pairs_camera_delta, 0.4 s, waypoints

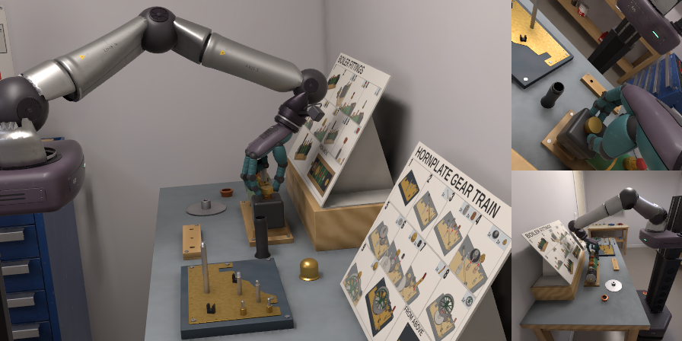R 25 37 1566, 6 96 27, -95 13 -27, 26, tips 11 27 123, 24 70 125, 6 65 124, -10 42 57, -22 41 52. Base. Camera 584, -6 -96 -27

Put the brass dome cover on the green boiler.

position x=+1 y=+0 z=-1 rotation rx=-0.1 ry=+0.0 rz=-0.1 grip=+7 thumb thumb_x=+5 thumb_y=-5 thumb_z=+1 index index_x=-1 index_y=+0 index_z=+0 middle middle_x=+1 middle_y=+5 middle_z=+1 ring ring_x=-1 ring_y=-1 ring_z=+6 little little_x=+0 little_y=-2 little_z=+5 | base forward=+0 left=+0 turn_left=+0.0
